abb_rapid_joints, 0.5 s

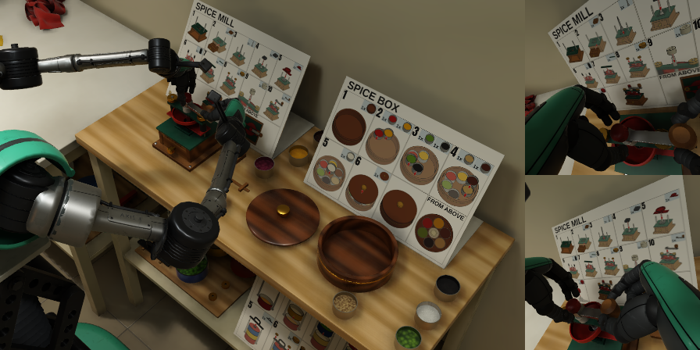R joints 52 42 -66 79 111 -20 21, 592 -65 179, 0 88 -47, 100 -1 0, 11, tips 16 28 124, 16 64 125, 7 45 63, -10 43 56, -22 42 51. L joints 64 7 -65 69 20 -93 79, 594 27 178, 0 1 -100, -87 -50 0, 36, tips 15 -20 125, 24 -71 125, 6 -71 125, -10 -40 65, -21 -40 58. Torso joints 413. Base. Camera -248 -970 1231, 52 45 -72, 66 -75 0
T_ROB_R: MoveAbsJ [51.7,42.2,-66.1,79.3,110.6,-20.4,20.9], vmax, fine, tool0;
T_ROB_R: g_MoveTo 10.8;
T_ROB_R: Set_thumb [16.2,28.2,123.9];
T_ROB_R: Set_index [15.7,63.5,125.1];
T_ROB_R: Set_middle [6.7,44.6,62.7];
T_ROB_R: Set_ring [-10.4,42.5,56.0];
T_ROB_R: Set_little [-22.0,41.9,50.6];
T_ROB_L: MoveAbsJ [63.9,7.5,-64.5,69.2,20.4,-93.0,78.7], vmax, fine, tool0;
T_ROB_L: g_MoveTo 35.6;
T_ROB_L: Set_thumb [15.3,-20.3,124.9];
T_ROB_L: Set_index [23.6,-71.1,125.3];
T_ROB_L: Set_middle [6.4,-70.8,125.3];
T_ROB_L: Set_ring [-10.0,-40.2,64.6];
T_ROB_L: Set_little [-21.3,-39.7,58.2];
Set_torso [413.0];
Set_base [0.0,0.0,0.0];

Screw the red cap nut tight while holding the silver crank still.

T_ROB_R: MoveAbsJ [51.6,42.1,-65.9,79.2,110.7,-20.5,20.6], vmax, fine, tool0;
T_ROB_R: g_MoveTo 0.0;
T_ROB_R: Set_thumb [15.3,40.0,120.8];
T_ROB_R: Set_index [17.1,52.9,122.0];
T_ROB_R: Set_middle [6.7,44.7,62.7];
T_ROB_R: Set_ring [-10.6,42.7,55.9];
T_ROB_R: Set_little [-21.6,41.9,50.4];
T_ROB_L: MoveAbsJ [64.7,7.8,-65.9,69.0,21.7,-92.7,79.5], vmax, fine, tool0;
T_ROB_L: g_MoveTo 34.2;
T_ROB_L: Set_thumb [15.2,-22.4,124.7];
T_ROB_L: Set_index [23.5,-71.1,125.3];
T_ROB_L: Set_middle [6.3,-71.1,125.4];
T_ROB_L: Set_ring [-10.0,-40.1,66.4];
T_ROB_L: Set_little [-21.3,-39.4,60.0];
Set_base [-0.2,0.1,0.0];
